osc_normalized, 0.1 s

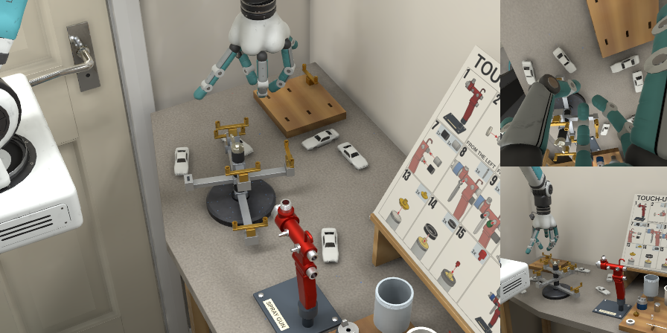R 554 132 154, 0 2 -100, 28 -96 -2, 26, tips 0 -21 147, 112 -37 129, 12 17 146, -13 17 146, -111 -36 131. Base. Camera 68 -989 1030, 28 70 -66, 91 -41 -4

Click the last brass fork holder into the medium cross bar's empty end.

[0.123, 0.094, -0.060, -0.001, -0.002, 0.288, 0.67, 0.000, 0.000, 0.000, 0.000, 0.000, 0.000, 0.000, 0.000, 0.000, 0.000, 0.000, 0.000, 0.000, 0.000, 0.000, 0.000, 0.000, 0.000]
